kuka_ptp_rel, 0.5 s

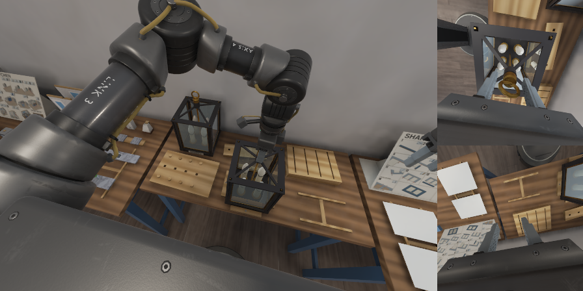R joints 130 54 -133 100 -77 20 -52, 490 -469 382, 0 0 -100, -1 100 0, 48. L joints 107 -8 -108 89 -70 17 90, 477 -46 311, 0 0 -100, 99 -11 0, 53. Torso joints 930. Base. Head 14 52. Camera 123 18 769, 60 15 -79, 25 -97 0

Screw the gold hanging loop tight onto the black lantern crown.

R: PTP_REL {A1 0.09, A2 0.02, A3 0.01, A4 0.04, A5 -0.06, A6 0.03, A7 0.00}
L: PTP_REL {A1 -0.17, A2 0.12, A3 0.26, A4 0.20, A5 -0.28, A6 -0.49, A7 55.10}
